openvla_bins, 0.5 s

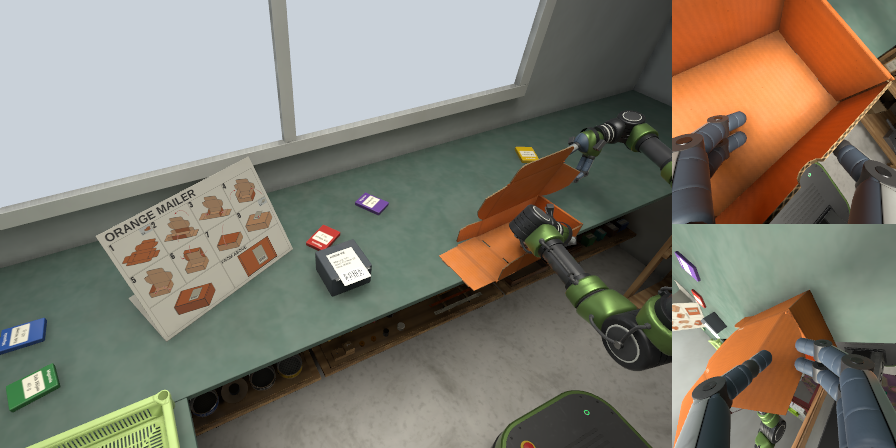R 694 -150 1232, -58 80 18, 79 49 37, 25, tips 0 -22 146, 12 21 147, -12 19 145. L 615 55 1189, 29 23 93, 95 4 -31, 82, tips 0 50 145, 12 -49 147, -12 -48 145. Base. Camera 1685, 0 -73 -68

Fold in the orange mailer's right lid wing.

101 150 118 113 121 195 55 128 128 128 128 128 128 128 129 128 128 128 128 128 128 128 164 128 128 128 128 128 128 128 128 128 128 128 128
